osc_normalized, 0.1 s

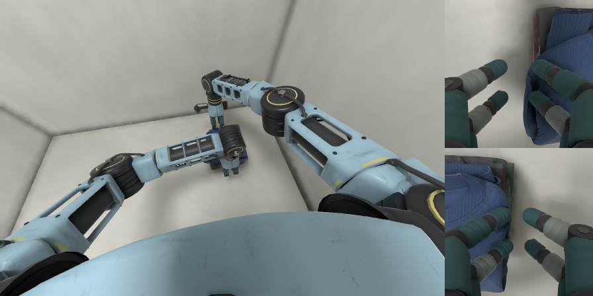R 581 -76 905, -9 -1 -100, 100 3 -9, 10, tips 19 -15 131, 19 11 130, -19 14 130, -19 -14 130. L 355 -83 907, 8 0 -100, 100 4 8, 23, tips 19 21 131, 19 -19 131, -19 -19 131, -19 19 131. Base. Camera 120 -13 1479, 49 -10 -87, -19 -98 0

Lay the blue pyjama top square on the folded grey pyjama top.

[0.003, 0.003, 0.027, 0.000, 0.000, 0.000, 0.82, 0.000, 0.000, 0.000, 0.000, 0.000, 0.000, 0.000, 0.000, 0.000, 0.000, 0.000, 0.000, -0.008, 0.000, 0.027, 0.000, 0.000, 0.000, 0.46, 0.000, 0.000, 0.000, 0.000, 0.000, 0.000, 0.000, 0.000, 0.000, 0.000, 0.000, 0.000, 0.000, 0.000, 0.000]
